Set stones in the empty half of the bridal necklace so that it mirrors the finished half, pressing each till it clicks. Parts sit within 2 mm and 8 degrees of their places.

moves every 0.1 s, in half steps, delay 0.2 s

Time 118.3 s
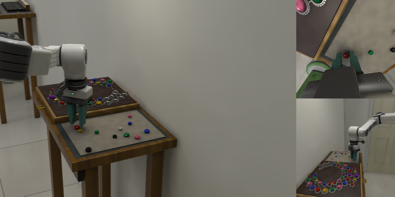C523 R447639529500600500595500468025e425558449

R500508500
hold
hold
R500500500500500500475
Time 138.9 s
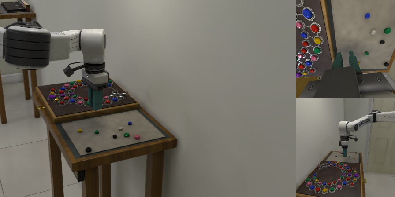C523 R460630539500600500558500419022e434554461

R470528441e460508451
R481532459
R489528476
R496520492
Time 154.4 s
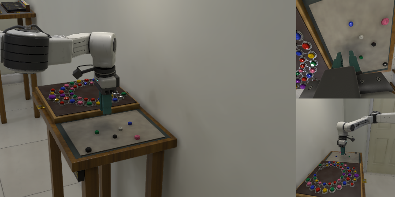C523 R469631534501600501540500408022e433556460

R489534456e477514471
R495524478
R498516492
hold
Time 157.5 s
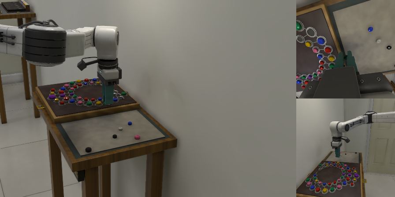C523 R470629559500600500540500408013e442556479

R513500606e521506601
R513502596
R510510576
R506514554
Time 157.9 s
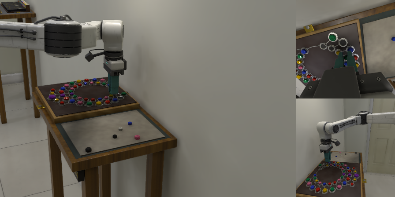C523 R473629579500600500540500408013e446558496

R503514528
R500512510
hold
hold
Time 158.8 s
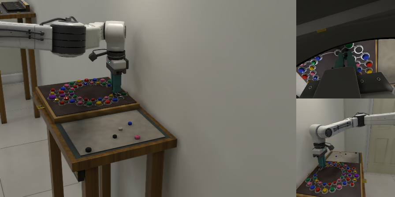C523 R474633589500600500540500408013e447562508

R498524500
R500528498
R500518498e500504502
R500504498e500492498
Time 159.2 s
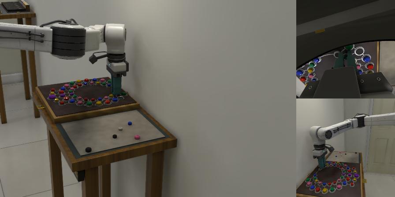C523 R474635589500600500540500408013e447563509

R500500498500500500500
R500498498
hold
hold
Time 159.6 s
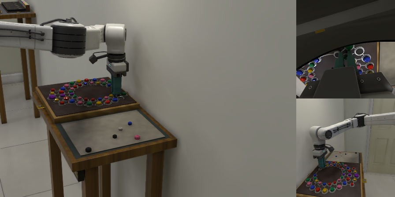C523 R474635589500600500540500408013e447562509

R500498498500500500510
R500498498498500500505
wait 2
R500498498500500500500
hold
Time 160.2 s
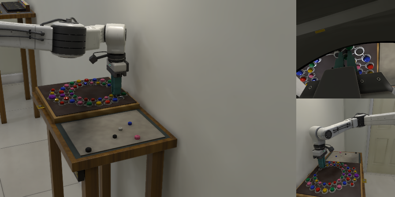C523 R474635589500600500540500408013e447562509

hold
hold
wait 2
R500492500
R500478500
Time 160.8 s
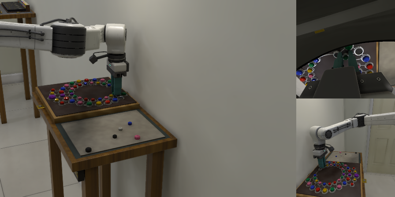C523 R474635589500600500540500408018e447562508

R504470488
R511472462
R522480433500500500508
R531486411e494486424
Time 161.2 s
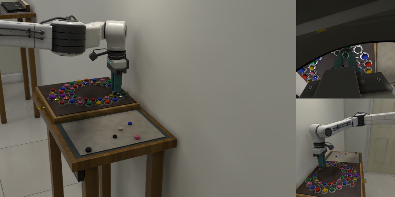C523 R474632588500600500540500408018e447560508

R535492399e489488418
R535496395e485492418
R535498395e483498423
R535502395e480500427
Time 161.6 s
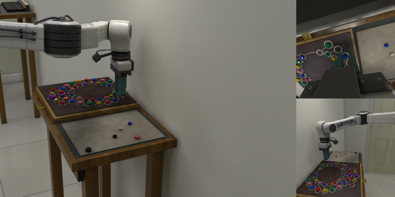C523 R480629571500600500540500408018e446558493

R535506395e478500431
R535508395e478500437
R535510395e476502441
R535512395e476504447
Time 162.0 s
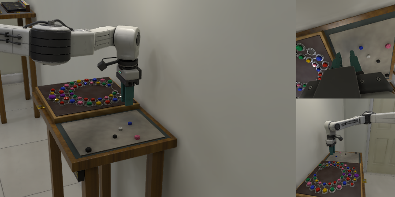C523 R488629549500600500540500408026e441557477

R533516399e476508453
R531522407e481512463
R526526425e483516471
R516530447e487516480
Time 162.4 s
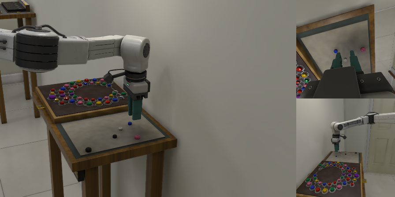C523 R495632527500600500540500408026e436558466

R509528470
R504518488
R500512498
hold
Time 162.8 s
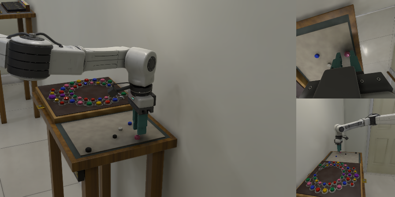C523 R499637515500600500540500408026e434561462

hold
R500506500
R500512500
R498514502
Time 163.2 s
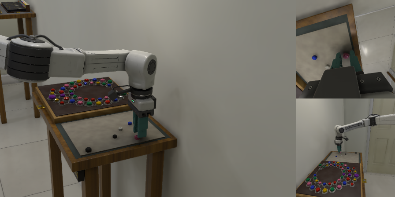C523 R499639515500600500540500408026e434562462

R498508502
R500502500
hold
R500500500500500500474
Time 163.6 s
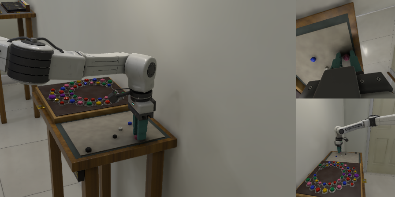C523 R499641515500600500540500408026e434564462

hold
hold
hold
hold
hold
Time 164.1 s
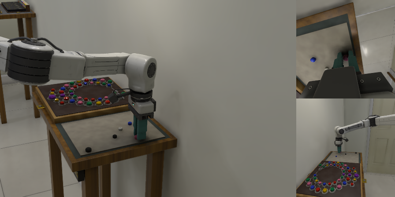C523 R499642515500600500540500408018e434564462

R500492498
R500482500
R496470510500502500500
R491462530500508500500
R484462557500512500500e511476518
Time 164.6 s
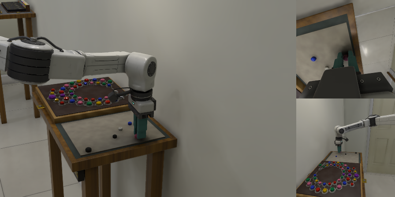C523 R499640515500600500540500408017e434563462

R477468583500516500500e521478537
R471474603500518500500e526484549
R472480609500518500500e526488555
R470490609500518502500e526498561
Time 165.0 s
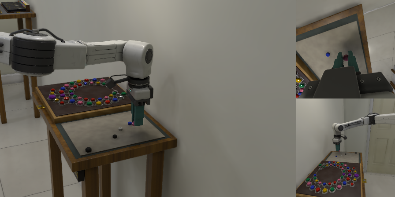C523 R496633526500600500532500405017e436559466

R470488609500518500500e526498565
R470492609502518500500e524498569
R470498609502516500500
R471500605500516500500
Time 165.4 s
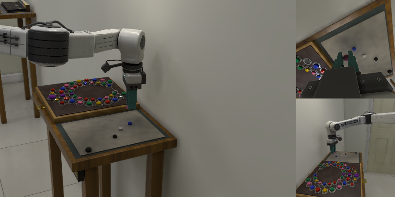C523 R490629549500600499519499402017e442557479

R471502599500518500500
R477506583500518500500
R482512563502514500500e508506554
R489514540502510500500
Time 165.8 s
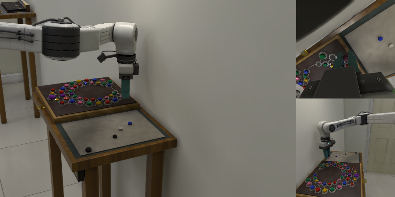C523 R484629571500600500507500400017e446559494

R497512518
R500510502
R500504498
hold
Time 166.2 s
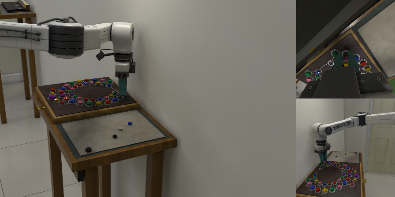C523 R481632580500600500499500400017e447560502

hold
hold
R500504500
R500510500
R500516500
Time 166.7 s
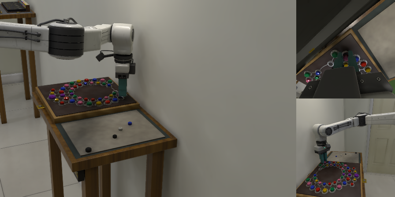C523 R481633580500600501499501400017e447561502

R500520500
R500524500
R498528500
R498516500
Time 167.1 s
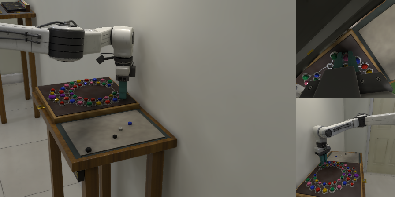C523 R481635580500600501499501400017e447562502

R498502500
R500498498
hold
hold
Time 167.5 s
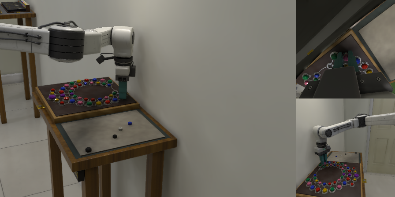C523 R481635580500600501499501400017e446563502

R500496500498500500510
R498496500498500500505
hold
hold
hold
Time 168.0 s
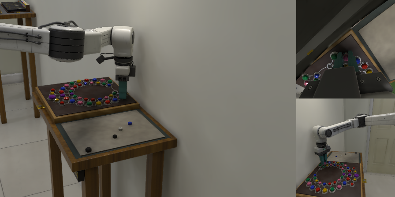C523 R481635580500600500499500400017e446563503

hold
R500494500
R500480500
R504470486500496500500e500474486
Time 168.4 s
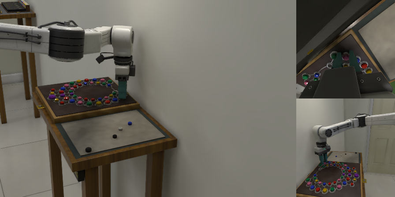C523 R481635580500600500499500400022e446562503

R511468462500488500500
R518476433500478500500
R523488409500472500500
R527500395500470500500e483496417
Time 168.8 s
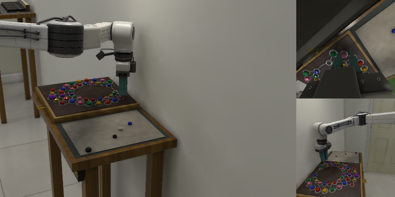C523 R483629575500600500505500400022e446558496

R526508389500470500500e481496419
R527518395500470500500
R525526405500470500500
R519534423500472500500
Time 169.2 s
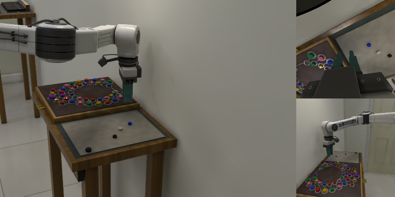C523 R487629556500600500524500403022e443558483

R512536450500476500500
R507532474500482500500
R502522490
R500512496
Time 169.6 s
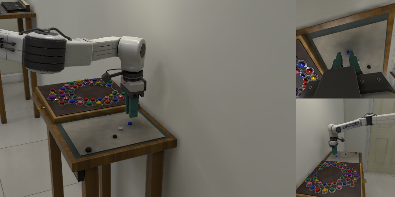C523 R492636540500600500543500410022e440562473

R500504500e502496504
hold
hold
hold
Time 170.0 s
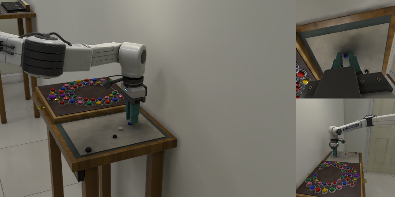C523 R492639539500600500546500411022e439563473

R498506500
R498512500
R498512500
R500508500
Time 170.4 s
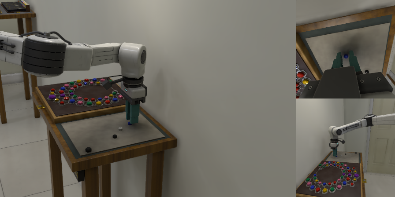C523 R492640539500600500546500411022e439563473

hold
hold
R500498500500500500478
hold
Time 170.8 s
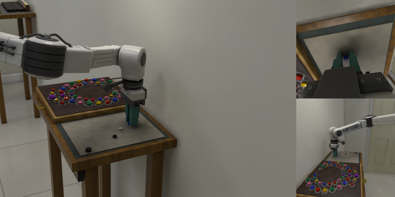C523 R492642539500600500546500411022e439564473

hold
hold
hold
hold
hold
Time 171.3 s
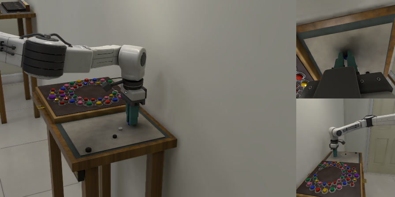C523 R492641539500600500546500411012e439564473

R500488500
R498476502
R495466516
R489462534500498500500
R480464563e515478536
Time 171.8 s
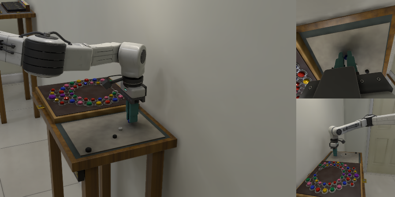C523 R492638539500600500546500411012e439563473

R475470583500496500500e520480551
R471478593e522486563
R471484595500498500500
R471488597500498500500
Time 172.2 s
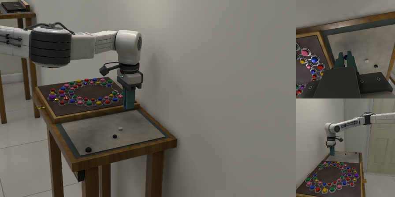C523 R488631553500600500548500412012e442559479

R471492597500496500500
R469496597e512498576
R469498595502496500500
R473500591
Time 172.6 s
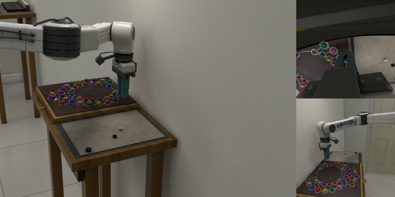C523 R481629573500600500550500413012e446559494

R475504581500498500500
R480510565500498500500
R485514545e499506544
R493514522500498500500
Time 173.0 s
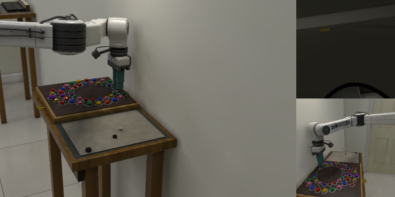C523 R476630592500600500551500414012e447560510

R498512508
hold
hold
hold
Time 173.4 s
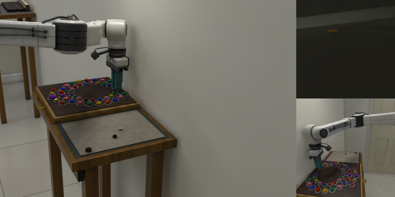C523 R474633596500600500552500415012e447561516

R500504500
R500510500
R498518500
R498522500
R500524500
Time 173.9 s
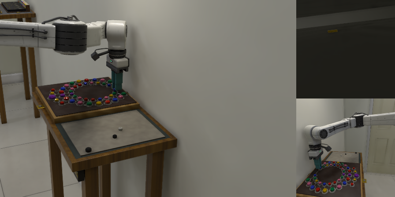C523 R474634596500600500552500415012e446562516

R500530500
R500518500
R500506500
R500502500
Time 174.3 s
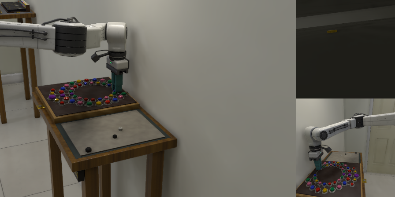C523 R474635596500600500552500415012e446563516

R500500500
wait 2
R500500500500500500510
R500500500500500500504
hold
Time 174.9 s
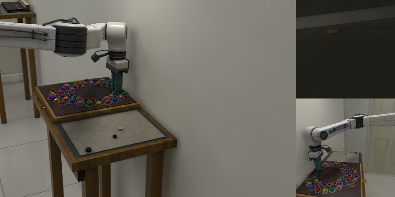C523 R474635596500600500552500415012e446563516

hold
R500494500
R500482500e500484496
R498466498e502472496
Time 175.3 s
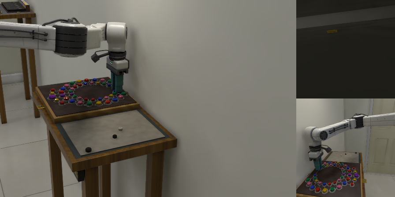C523 R474635596500600500552500415022e446563516

R496452494
R490438486500500500540
R481420475500500500540
R477422467500500500540
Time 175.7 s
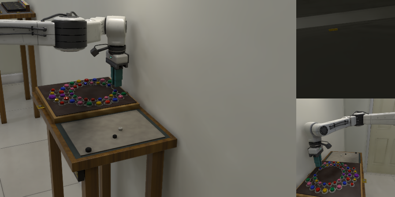C523 R474628595500600500552500415016e447559515

R477436467500500500540e497456458
R479456473500500500540
R485472480500500502540
R492486488
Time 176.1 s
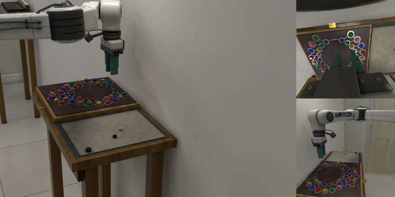C523 R469612588501600500552500415039e446548505

hold
hold
R500498500
hold
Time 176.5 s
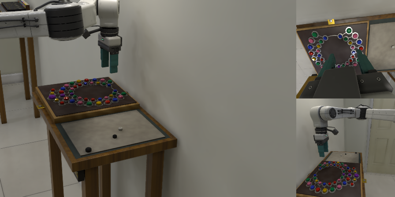C523 R468610587500600500552500415068e446548503

hold
hold
R500500500
hold
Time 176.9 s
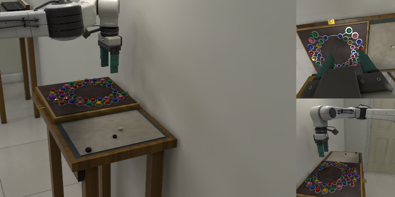C523 R468610587500600500552500415070e446547503

hold
hold
hold
hold
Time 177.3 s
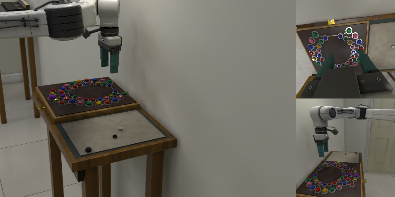C523 R468610587500600500552500415070e446548503

hold
hold
hold
hold
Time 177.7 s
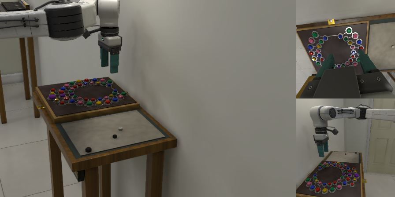C523 R468610587500600500552500415070e446548503

done
